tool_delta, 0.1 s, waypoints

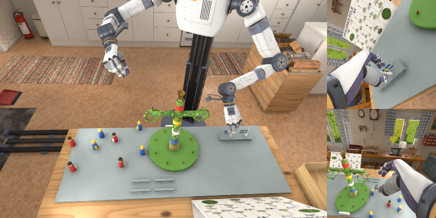R -150 496 691, 54 74 -39, -19 -34 -92, 36, tips 15 21 125, 24 72 125, 7 72 126, -10 40 66, -21 39 59. L 396 797 622, 32 94 -8, 5 7 100, 29, tips 15 -24 124, 24 -69 126, 7 -69 125, -10 -40 66, -21 -39 60. Base. Camera 891, 3 72 69, 100 -4 0

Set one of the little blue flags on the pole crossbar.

R501500500500500500499t500500500i500500500m500500500r500500500l500501499 L500502510500500500499t500500500i500501499m500501500r500501500l500500499 B500500500
